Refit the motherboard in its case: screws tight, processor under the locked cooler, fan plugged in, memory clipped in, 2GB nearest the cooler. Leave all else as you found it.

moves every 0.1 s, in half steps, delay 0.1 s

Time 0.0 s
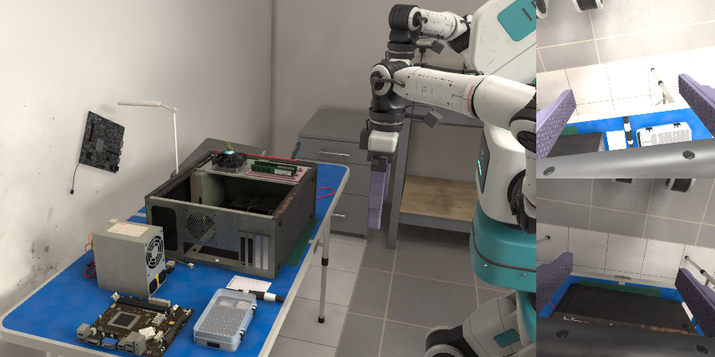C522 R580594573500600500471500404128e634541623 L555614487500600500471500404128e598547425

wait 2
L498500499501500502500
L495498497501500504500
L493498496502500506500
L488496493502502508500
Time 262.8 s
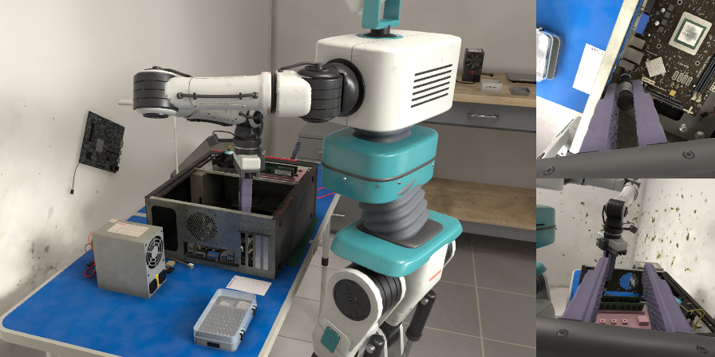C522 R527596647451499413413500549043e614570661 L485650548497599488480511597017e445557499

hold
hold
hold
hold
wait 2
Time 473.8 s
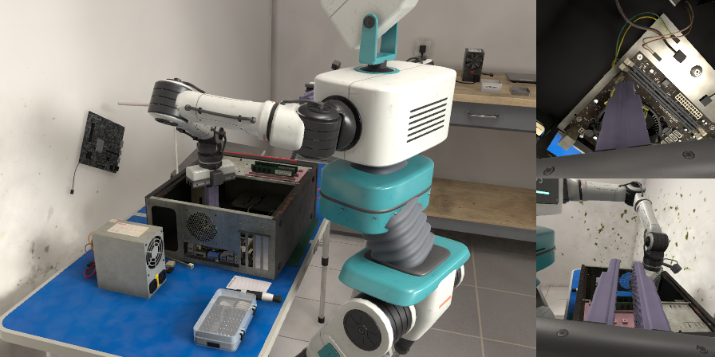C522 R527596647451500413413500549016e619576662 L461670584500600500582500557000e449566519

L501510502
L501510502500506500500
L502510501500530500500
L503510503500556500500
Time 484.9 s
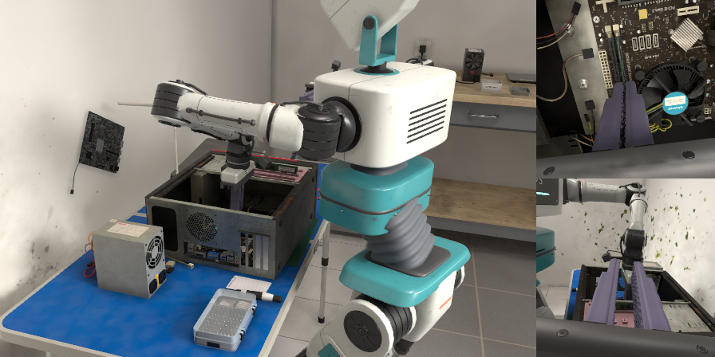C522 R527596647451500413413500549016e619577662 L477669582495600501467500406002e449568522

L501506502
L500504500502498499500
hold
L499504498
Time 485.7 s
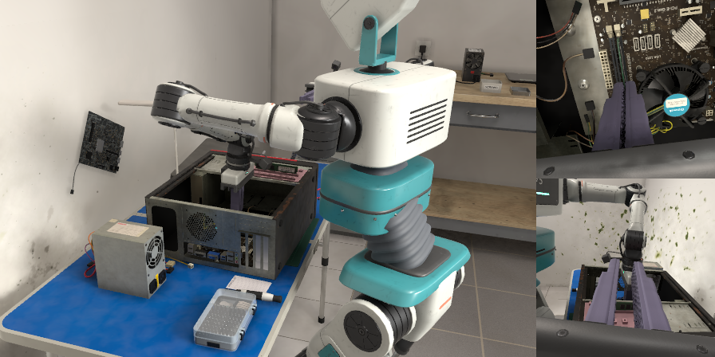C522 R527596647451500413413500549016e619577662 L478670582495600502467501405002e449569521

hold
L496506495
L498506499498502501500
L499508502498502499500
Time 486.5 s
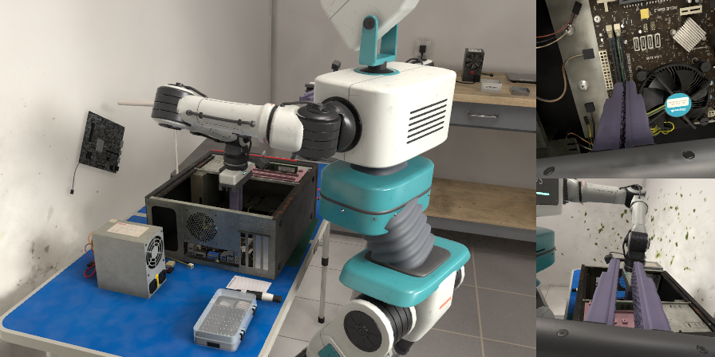C522 R527596647451500413413500549016e619577662 L477671582499600500467500406002e449570522

L497506497
L496506495499500498500
L497506497
L499508498
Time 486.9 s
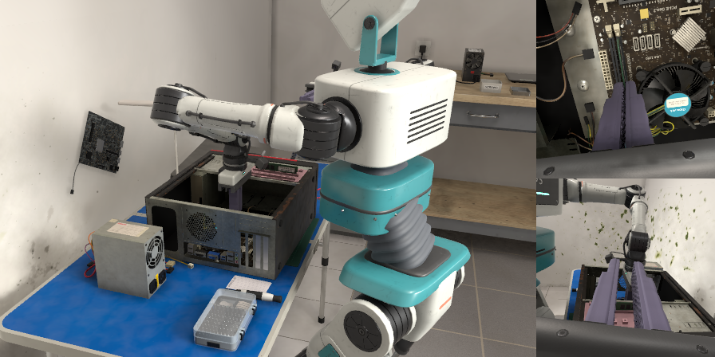C522 R528596647450500413413500550016e619577662 L477671582499600501467501406002e449570521

hold
L499510498
hold
L499512498
hold
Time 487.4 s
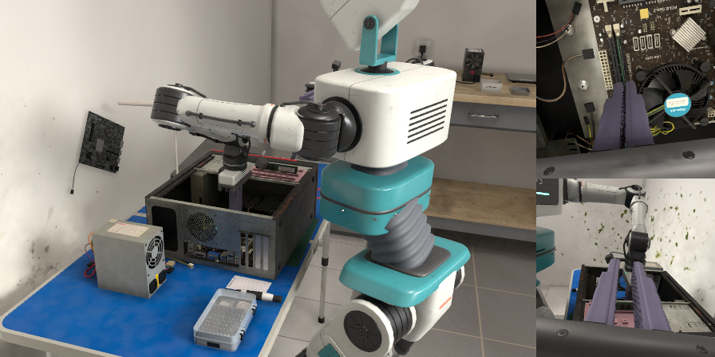C522 R528596647451500413413500549016e619577662 L477671582499600501467500406002e449570521

hold
hold
L499502498501500502500
L499494498501500504500
L502490499502500506500
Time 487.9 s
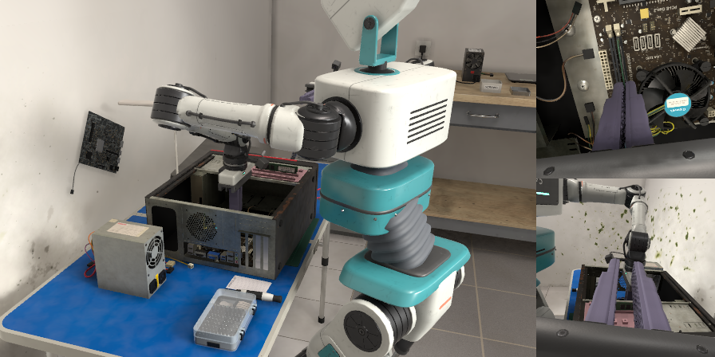C522 R527596647451500413413500549016e619577662 L477671582499600501467501406002e449570521

L502488501502500508500
hold
hold
hold
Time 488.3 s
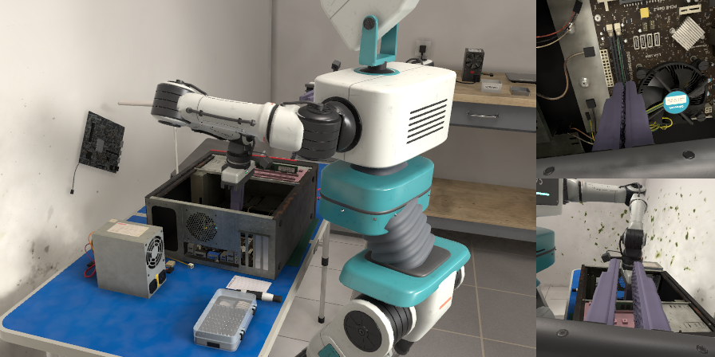C522 R527596647451500413413500549016e619577662 L477669582494600502467500406002e449568521

L502504499498500499500
L502508499
L500508500
L498506501
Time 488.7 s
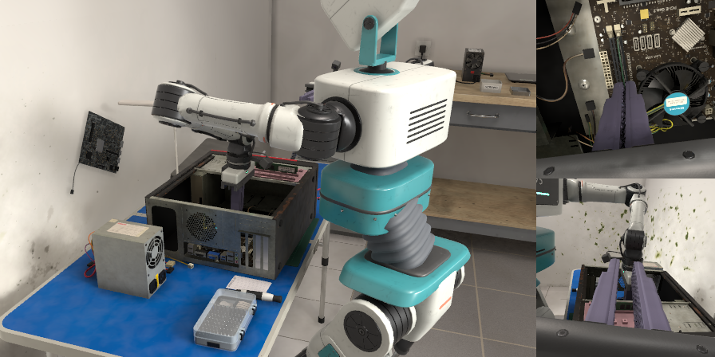C522 R527596647451500413413500549016e619577662 L478670582495600501467499406002e450569522

hold
L499502498
L499502496
L498504494500500500500
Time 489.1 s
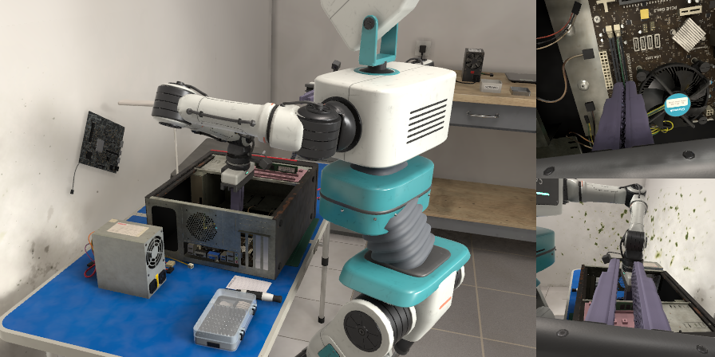C522 R527596647451500413413500549016e619577662 L478670582495600501467500406002e450569522

hold
L498504494
L498502494
hold
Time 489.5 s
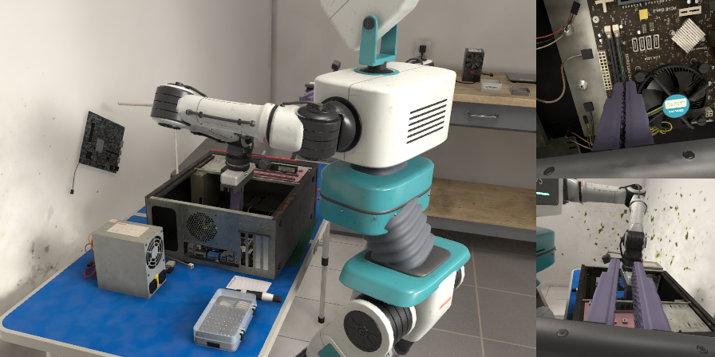C522 R527596647450500413413500550016e619577662 L478670582496600502467500406002e449569521

L498502499498500499500
L499504502497500497500
L499504504497500497500
L501504504497500497500
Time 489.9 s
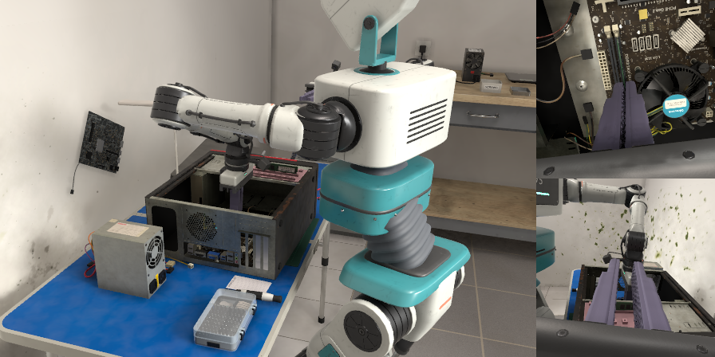C522 R527596647451500413413500549016e619577662 L477671582497600501467500406002e449570521

L501502502499500496500
L499502498
L499502496499500498500
L499502496
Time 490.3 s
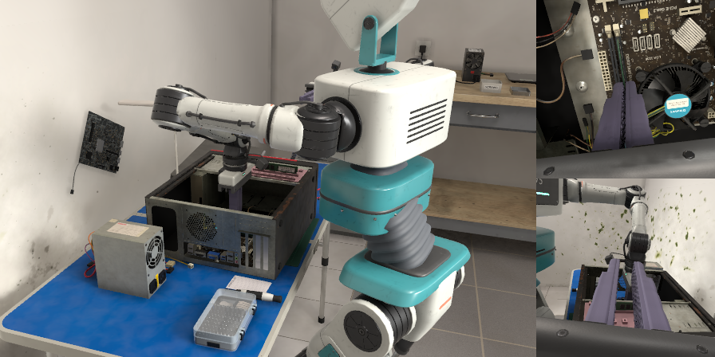C522 R527596647451500413413500549016e619577662 L477671582499600500467500406002e449570521

hold
L499502498
L500504500
hold
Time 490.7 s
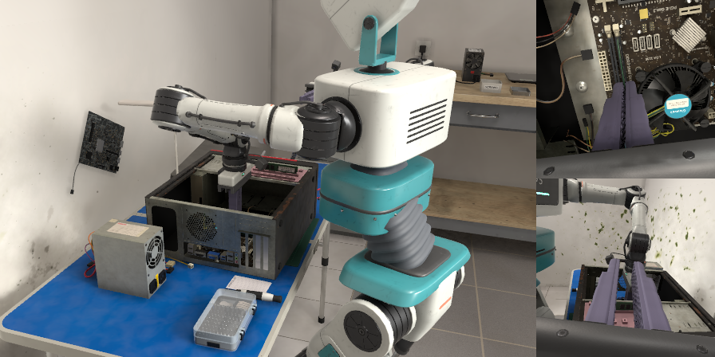C522 R527596647451500413413500549016e619577662 L477672582500600500467500406002e449571521

L499504498
hold
L499504498499500498500
hold
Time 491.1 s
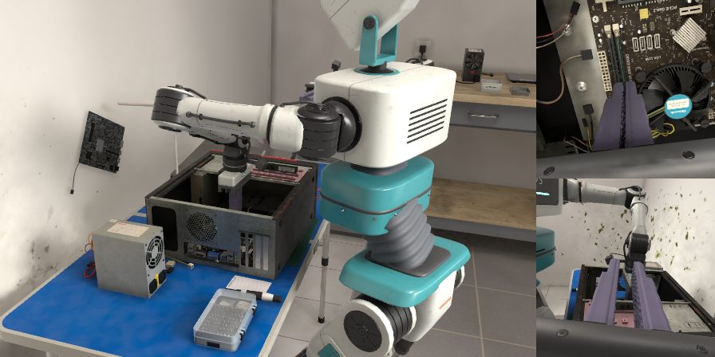C522 R527596647451500413413500549016e619577662 L477672582499600500467499406002e449571521

hold
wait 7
L500500500500500500500
hold
hold
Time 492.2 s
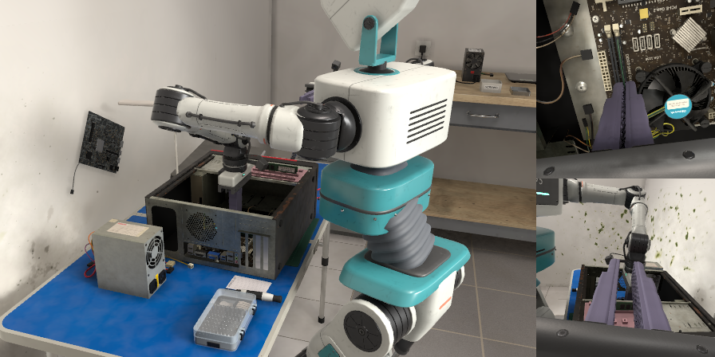C522 R527596647451500413413500549016e619577662 L477672582499600500467500406002e449571521

hold
hold
L500500500500500500510
L500500500500500500507
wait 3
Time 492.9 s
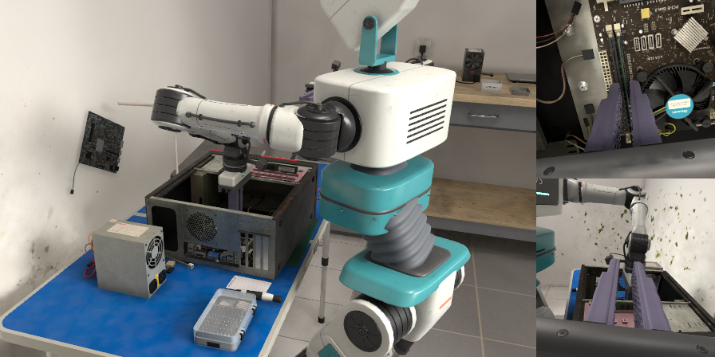C522 R527596647450500413413500550016e619577662 L477672583500600500467500406011e449571521

hold
hold
hold
hold
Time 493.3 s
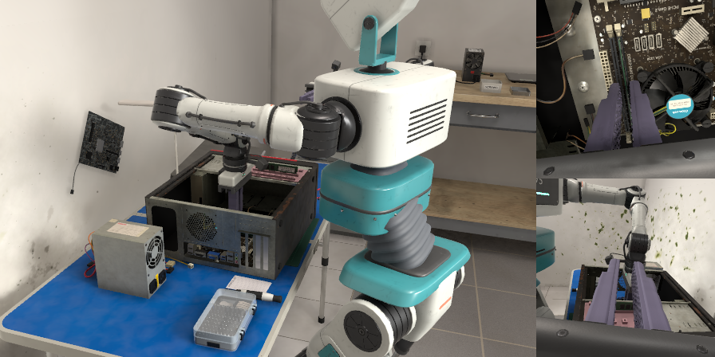C522 R527596647451500413413500549016e619577662 L477672583500600501467500406011e449571521

hold
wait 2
L499490498
L500480500498500499500
L497482509
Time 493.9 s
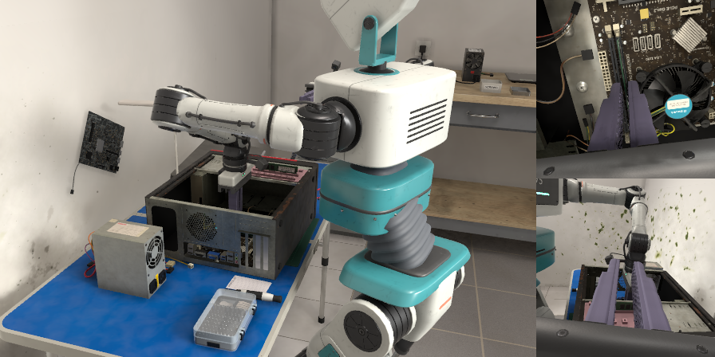C522 R527596647451500413413500549016e619577662 L477671582500600500467500406008e449570521

L497492518
L500502515
L502508506
L500510500
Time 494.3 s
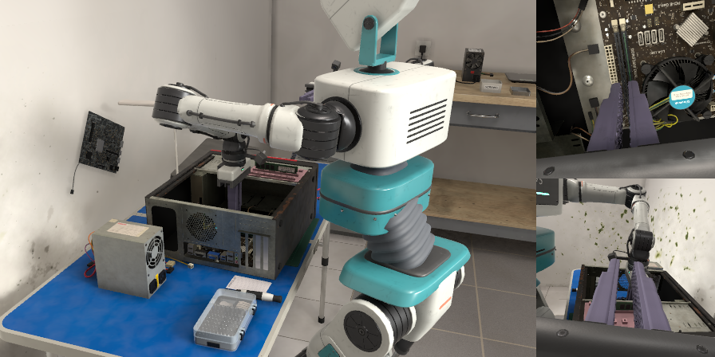C522 R527596647451500413413500549016e619577662 L477669585500600499467499406008e450570523

L498510499
L498510501
L500512500
L499516498
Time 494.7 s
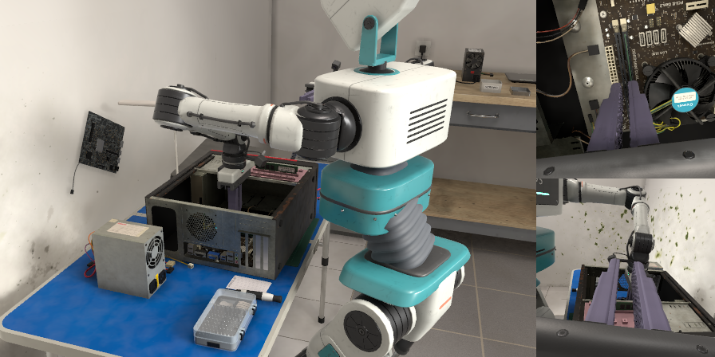C522 R527596647451500413413500549016e619577662 L477671585500600499467499406008e450571523

L499520498
hold
L499520496
hold
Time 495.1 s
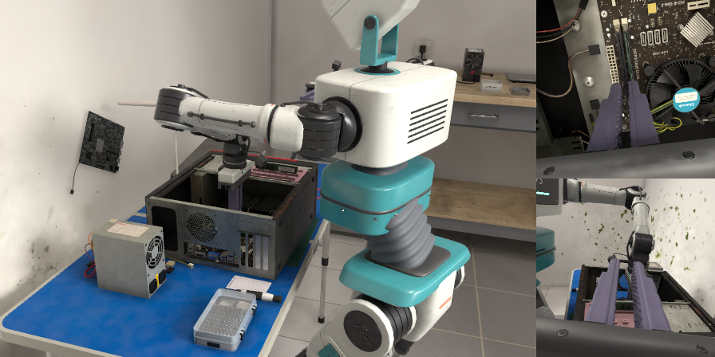C522 R528596646451500413413500549016e619577662 L477671585500600499467499406009e450571524

hold
L499510496
L499500496
L499492498
L500484500
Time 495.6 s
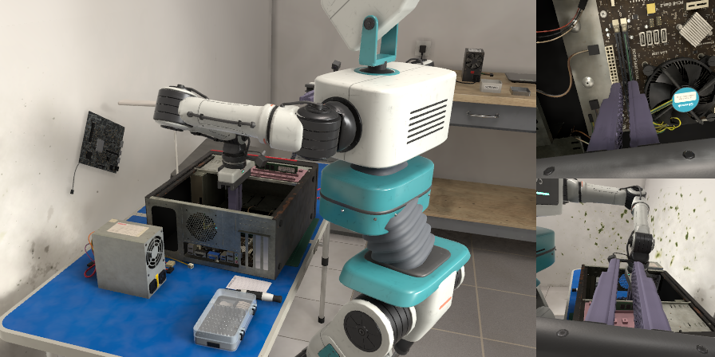C522 R527596647451500413413500549016e619577662 L477671585500600499467499406008e450571523

hold
L500496500
hold
hold
L500468500
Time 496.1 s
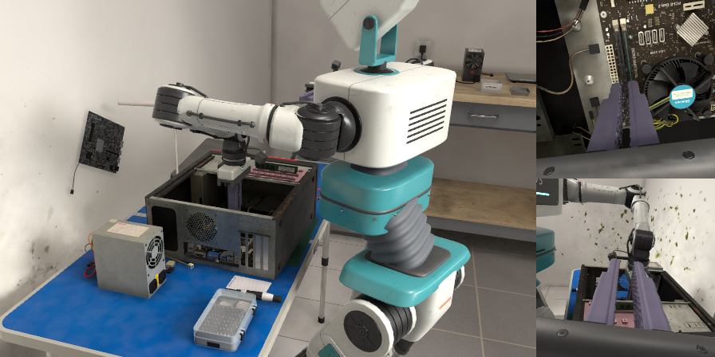C522 R527596647451500413413500549016e619577662 L477668585500600499467499406008e450570522

L501432502
L510404505
L521392506e508438493
L535390510
